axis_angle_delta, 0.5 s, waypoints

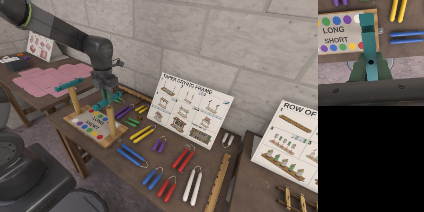R 435 -39 250, 1 0 -100, 1 -100 0, 19. Base. Camera 88 -502 649, 69 39 -61, 55 -83 8

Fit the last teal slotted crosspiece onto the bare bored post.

position: 0.0 0.0 -0.8; gripper: 0.0
base: 0.0 0.0 0.0
